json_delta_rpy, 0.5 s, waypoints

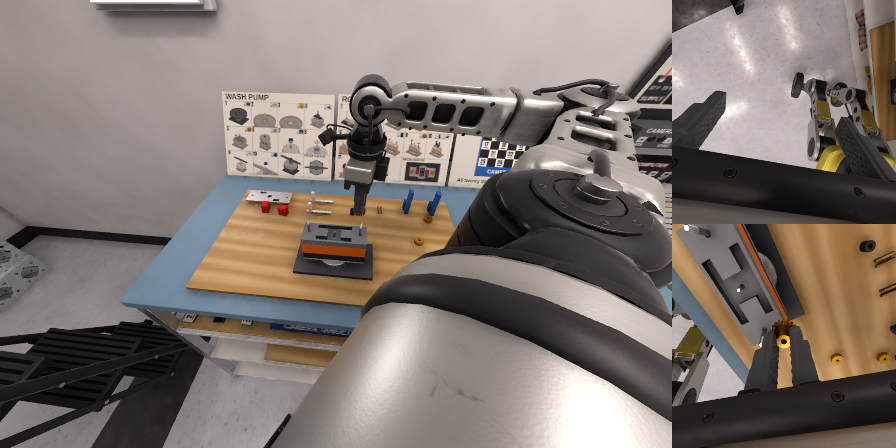R 293 -393 183, 1 0 -100, 36 -93 1, 13. L 288 365 387, 0 0 -100, 0 -100 0, 110. Base. Head -51 45. Camera 91 -63 500, 45 -55 -70, -77 -63 0

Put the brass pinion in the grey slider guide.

{"right": {"position": {"x": 16.5, "y": 48.1, "z": -20.7}, "rotation": {"roll": 0.2, "pitch": 0.2, "yaw": 11.8}, "grip": 0.00}, "left": {"position": {"x": 0.3, "y": -0.4, "z": -0.2}}}
